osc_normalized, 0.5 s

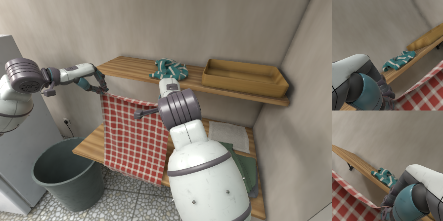R 734 -231 1184, 53 20 -83, 78 28 56, 0, tips 22 48 154, 30 64 155, 6 60 155. L 734 62 1189, 53 -21 -82, -76 30 -57, 0, tips 21 -48 154, 31 -64 155, 6 -61 154. Base. Camera 246 -393 1504, 78 26 -57, 33 -94 2

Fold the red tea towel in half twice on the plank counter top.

[0.249, 0.003, -0.274, 0.045, -0.119, 0.005, 1.00, 0.000, 0.000, 0.000, 0.000, 0.000, 0.000, 0.000, 0.000, 0.000, 0.252, 0.000, -0.273, -0.052, -0.122, -0.003, 1.00, 0.000, 0.000, 0.000, 0.000, 0.000, 0.000, 0.000, 0.000, 0.000, 0.000, 0.000, 0.000]
